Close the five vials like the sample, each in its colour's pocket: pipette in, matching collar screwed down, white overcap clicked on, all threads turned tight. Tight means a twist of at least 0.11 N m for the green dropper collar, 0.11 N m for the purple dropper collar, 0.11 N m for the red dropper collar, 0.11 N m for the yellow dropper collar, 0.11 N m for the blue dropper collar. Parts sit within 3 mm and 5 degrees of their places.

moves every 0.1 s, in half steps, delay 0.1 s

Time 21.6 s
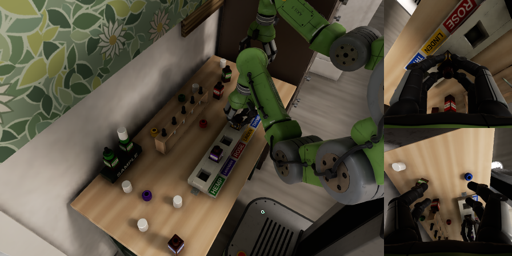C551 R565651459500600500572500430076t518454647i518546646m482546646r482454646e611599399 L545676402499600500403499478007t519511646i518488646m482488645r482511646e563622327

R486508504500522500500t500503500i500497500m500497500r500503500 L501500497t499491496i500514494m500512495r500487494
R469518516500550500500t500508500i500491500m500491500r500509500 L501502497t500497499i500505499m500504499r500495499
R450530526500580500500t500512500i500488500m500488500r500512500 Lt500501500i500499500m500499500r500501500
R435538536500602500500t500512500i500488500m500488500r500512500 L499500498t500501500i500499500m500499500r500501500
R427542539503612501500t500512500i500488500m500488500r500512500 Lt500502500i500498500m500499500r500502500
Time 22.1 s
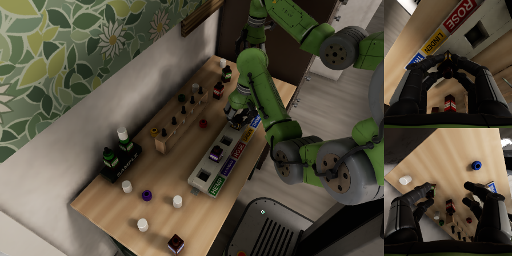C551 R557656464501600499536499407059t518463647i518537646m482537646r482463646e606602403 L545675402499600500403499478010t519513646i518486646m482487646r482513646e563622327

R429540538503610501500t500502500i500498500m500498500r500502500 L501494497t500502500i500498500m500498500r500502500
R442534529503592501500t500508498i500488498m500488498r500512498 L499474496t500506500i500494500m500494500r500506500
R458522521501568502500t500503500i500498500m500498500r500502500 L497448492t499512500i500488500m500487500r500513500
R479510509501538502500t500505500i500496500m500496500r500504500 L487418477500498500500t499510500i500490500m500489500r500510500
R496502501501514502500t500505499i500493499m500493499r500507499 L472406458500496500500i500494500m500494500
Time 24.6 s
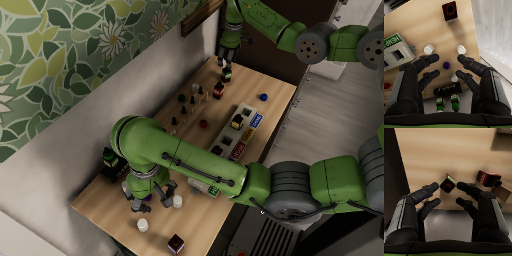C551 R541665472500600500454500411033t518475647i518525647m482525647r482475647e594606415 L478656320500600500418500443034t518525646i518475646m482475646r482525646e550615304

hold
hold
R503512498500494500500
R505526497500490500500 L502498499
R505536497
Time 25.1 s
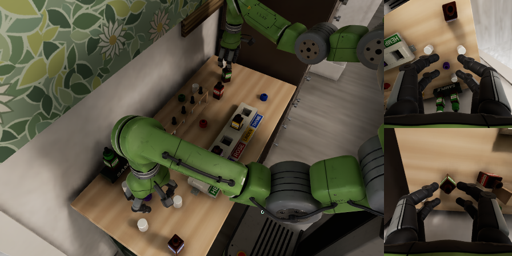C551 R542667472500600500457500410033t518475647i518525647m482525647r482475647e594606415 L478656320500600500418500443034t518525646i518475646m482475646r482525646e551615304

R503538498500496500500
R502538499
R502532499
R502518499
R502504499
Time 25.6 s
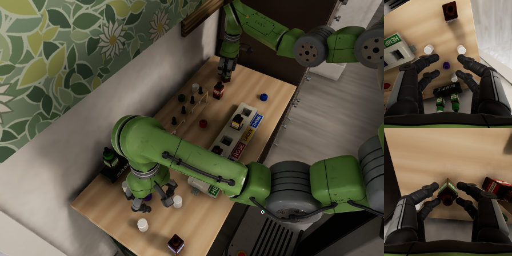C551 R542677472501600500459500409034t518475647i518525647m482525647r482475647e594608415 L478656320500600500418500443034t518525646i518475646m482475646r482525646e551615304

hold
hold
Rt500505500i500494500m500494500r500506500
Rt500511500i500488500m500488500r500512500
Rt500512500i500487500m500487500r500513500
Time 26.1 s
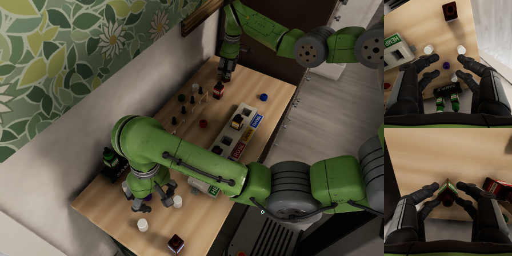C551 R542677472500600500459500409029t518477647i518522647m482522647r482478647e594609415 L478656320500600500418500443034t518525646i518475646m482475646r482525646e551615304

Rt500504500i500497499m500497499r500503499
Rt500505498i500492497m500492497r500508497
Rt500508496i500487494m500487494r500513494
Rt500511495i500483493m500483493r500517493
Ri500486494
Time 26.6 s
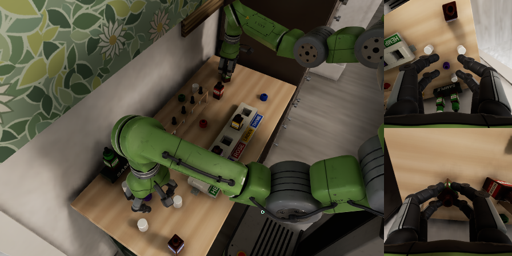C551 R542677472500600500459500409009t519487645i518512645m482513646r482487646e594609415 L478656320500600500418500443034t518525646i518475646m482475646r482525646e551615304

R501482497t500507497i500490496m500489495r500512495
R500456493m500489496
R494430470500496500500
R487414437500490500500i500489495m500488495r500513494
R479416408500486500500t500508497i500487495m500486494r500515494
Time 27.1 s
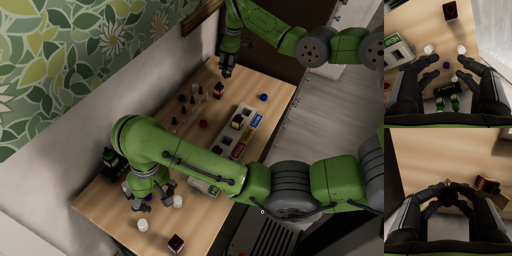C551 R541667468500600500461500408008t519487645i518511645m482512646r482487646e594607413 L478656320500600500418500443034t518525646i518475646m482475646r482525646e551615304

R474430385500484500500t500510496i500485494m500484493r500517493
R472450375497482499500i500484493m500483492r500518492
R471464370497480499500
R470474369497480499500
R469480367499478498500
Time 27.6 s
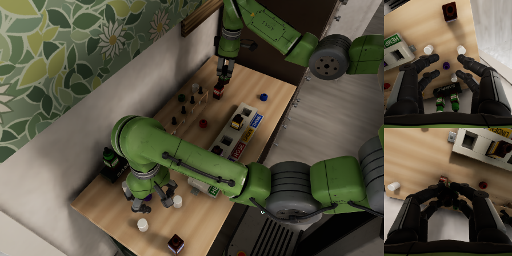C551 R533652437500600501476501403007t519488645i518511645m482512645r482488646e598606399 L478656320500600500418500443034t518525646i518475646m482475646r482525646e550615304

R471486366499478498500
R471488366497480499500
R471490366497480499500e495494467
R471492366498480501500e489494469
R471496366498480501500e482498469
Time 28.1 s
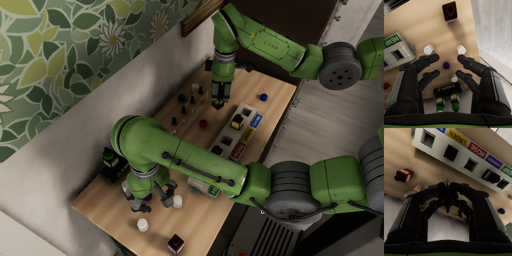C551 R525649402500600501495501400007t519488645i518511645m482512645r482488646e599605389 L478655320500600500418500443034t518525646i518475646m482475646r482525646e550615304

R471500366497478499500e473500467
R469506367497478499500e468498466
R470518369498480501500
R473534374498482501500
R476556384498482501500
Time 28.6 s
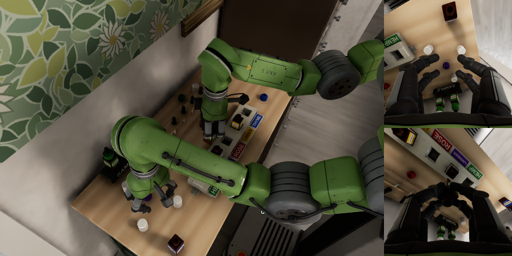C551 R516651367500600501514501401007t519488645i518511645m482511645r482488646e592605379 L478656320500600500418500443034t518525646i518475646m482475646r482525646e550615304

R483568413498486501500
R491568451497492502500
R498552479
R501526494
R503506501
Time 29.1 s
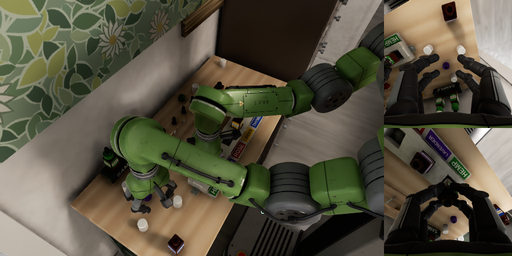C551 R512666351501600500522500402007t519488645i518511645m482511645r482488646e586610373 L478656320500600500418500443034t518525646i518475646m482475646r482525646e550615304

hold
hold
hold
R503510501
R504520499499504503500
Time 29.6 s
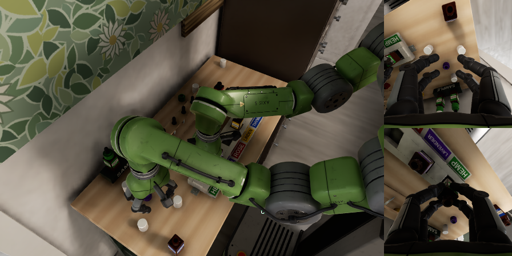C551 R513667351500600500522500402007t519488645i518511645m482511645r482488646e587610373 L478656320500600500418500443034t518525646i518475646m482475646r482525646e550615304

R506524501
R506526501
R503526501
R503522501
R503512501
